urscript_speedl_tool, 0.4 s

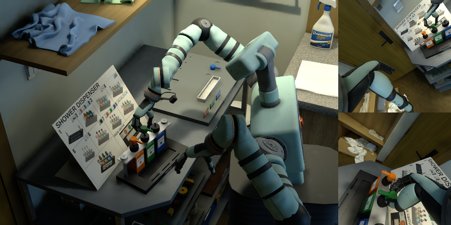R -116 1161 1402, 5 100 -4, -86 2 -51, 18, tips 14 24 104, 20 54 105, 5 57 105. L 56 1014 1030, 0 100 0, 99 0 -15, 81, tips 13 10 103, 18 -89 104, 3 -90 105. Base. Camera 1329, -1 61 79, 100 2 0

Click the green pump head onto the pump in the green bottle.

speedl(in_tool([-0.001, 0.001, 0.004, 0.00, 0.00, 0.00]), a=5) # right
rq_move(243) # right
set_thumb([-0.004, -0.015, 0.011]) # right
set_index([-0.001, 0.007, 0.004]) # right
set_middle([-0.001, 0.007, 0.004]) # right
speedl(in_tool([0.000, 0.000, 0.000, 0.00, 0.00, 0.00]), a=5) # left
rq_move(0) # left
set_thumb([0.000, 0.000, 0.000]) # left
set_index([0.000, 0.000, 0.000]) # left
set_middle([0.000, 0.000, 0.000]) # left
set_base([0.000, 0.000, 0.000])
